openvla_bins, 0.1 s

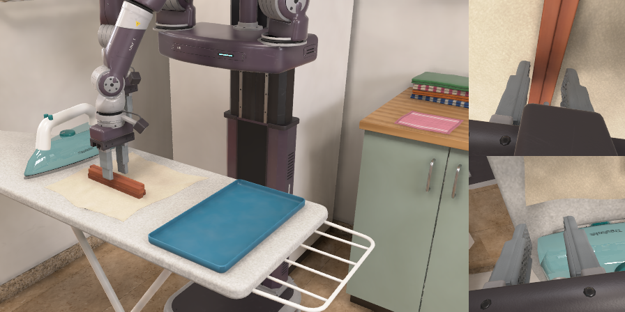R -310 -101 1364, -1 92 39, -60 31 -74, 36. L -291 36 1221, -1 93 38, 61 -29 74, 36. Base. Camera 1425, 1 -92 -38

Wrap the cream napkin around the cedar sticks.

118 138 112 128 128 128 98 128 127 117 128 128 128 98 128 128 128
